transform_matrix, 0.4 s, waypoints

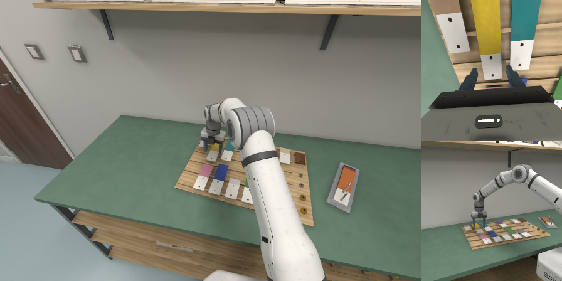R 673 287 55, 0 1 -100, -12 -99 -1, 65. Base. Camera 7 166 698, 75 15 -65, 19 -98 0
matrix: 0.993 -0.116 0.002 0.673 -0.116 -0.993 0.006 0.287 0.001 -0.006 -1.000 0.055; gripper: 0.065
base: 0.000 0.000 0.000

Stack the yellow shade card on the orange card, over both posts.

matrix: 0.993 -0.116 0.003 0.672 -0.116 -0.993 0.007 0.287 0.002 -0.007 -1.000 0.049
